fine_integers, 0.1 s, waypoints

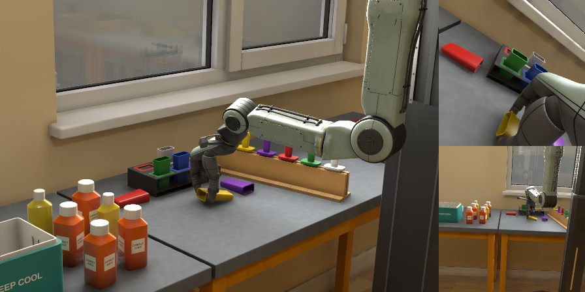R 253 -426 34, 0 0 -100, 1 -100 0, 28, tips 19 23 149, 19 86 151, 8 53 88, -13 48 78. Base. Camera 1183 1103 702, -51 -81 -29, -85 53 3
25297,-42605,3408,-31409,-195,-61,2758,1938,2286,14882,1943,8640,15053,802,5269,8754,-1330,4833,7791,0,0,0

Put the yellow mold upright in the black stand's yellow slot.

24961,-42581,5224,-31434,-66,59,2410,1964,2356,14859,1950,8465,15030,796,5268,8783,-1333,4889,7883,7,0,-4
